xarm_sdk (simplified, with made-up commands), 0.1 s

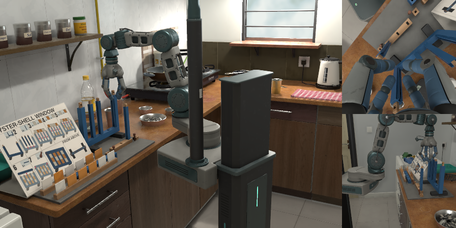R 552 119 1081, 1 0 -100, 94 34 1, 28, tips 0 -24 157, 24 0 158, 0 24 157, -24 0 157. Base. Camera -1015 1099 1548, 73 -62 -30, -66 -75 -4
arm.set_servo_cartesian([552.5, 119.2, 1081.0, 179.6, 0.2, 110.0])
arm.set_gripper_position(151)
arm.move_thumb(0.0, -23.7, 157.2)
arm.move_index(23.6, 0.0, 157.9)
arm.move_middle(0.0, 23.8, 157.1)
arm.move_ring(-23.8, 0.0, 157.2)
base.move(0.0, 0.0, 0.0)

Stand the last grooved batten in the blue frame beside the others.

arm.set_servo_cartesian([524.5, 90.0, 1066.1, 180.0, 0.1, 110.0])
arm.set_gripper_position(150)
arm.move_thumb(0.0, -23.9, 157.1)
arm.move_index(23.5, 0.0, 157.9)
arm.move_ring(-24.1, 0.0, 157.2)
